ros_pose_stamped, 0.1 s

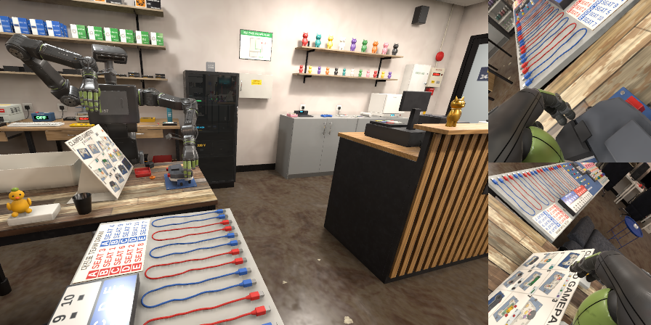R 424 -44 1107, 0 0 -100, 100 0 0, 96, tips 15 -12 123, 21 106 124, 4 106 125, -13 107 122, -28 104 102. L 640 338 804, 0 0 -100, -98 17 0, 60, tips 15 -9 125, 24 -85 125, 7 -84 126, -10 -41 66, -21 -39 59. Base. Camera 1747 137 1244, -86 40 -32, 41 91 4
right_pose: {position: {x: 0.4240, y: -0.0441, z: 1.1065}, orientation: {x: 0.707, y: 0.707, z: -0.001, w: 0.000}}
right_gripper: {position: 0.0960}
right_thumb: {thumb_x: 0.0150, thumb_y: -0.0120, thumb_z: 0.1231}
right_index: {index_x: 0.0211, index_y: 0.1056, index_z: 0.1242}
right_middle: {middle_x: 0.0040, middle_y: 0.1063, middle_z: 0.1253}
right_ring: {ring_x: -0.0125, ring_y: 0.1067, ring_z: 0.1216}
right_little: {little_x: -0.0281, little_y: 0.1043, little_z: 0.1022}
left_pose: {position: {x: 0.6397, y: 0.3382, z: 0.8044}, orientation: {x: 0.642, y: -0.766, z: -0.001, w: 0.001}}
left_gripper: {position: 0.0603}
left_thumb: {thumb_x: 0.0148, thumb_y: -0.0092, thumb_z: 0.1245}
left_index: {index_x: 0.0242, index_y: -0.0846, index_z: 0.1253}
left_middle: {middle_x: 0.0068, middle_y: -0.0844, middle_z: 0.1255}
left_ring: {ring_x: -0.0100, ring_y: -0.0407, ring_z: 0.0657}
left_little: {little_x: -0.0214, little_y: -0.0387, little_z: 0.0593}
base: {forward: 0.0000, left: 0.0000, turn_left: 0.000}

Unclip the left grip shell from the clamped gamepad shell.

right_pose: {position: {x: 0.4240, y: -0.0442, z: 1.1065}, orientation: {x: 0.707, y: 0.707, z: -0.001, w: 0.000}}
left_pose: {position: {x: 0.6397, y: 0.3383, z: 0.8045}, orientation: {x: 0.642, y: -0.766, z: -0.001, w: 0.001}}
left_gripper: {position: 0.0427}
left_thumb: {thumb_x: 0.0148, thumb_y: -0.0202, thumb_z: 0.1245}
left_index: {index_x: 0.0242, index_y: -0.0726, index_z: 0.1253}
left_middle: {middle_x: 0.0068, middle_y: -0.0724, middle_z: 0.1256}
left_ring: {ring_x: -0.0100, ring_y: -0.0408, ring_z: 0.0654}
left_little: {little_x: -0.0212, little_y: -0.0386, little_z: 0.0593}
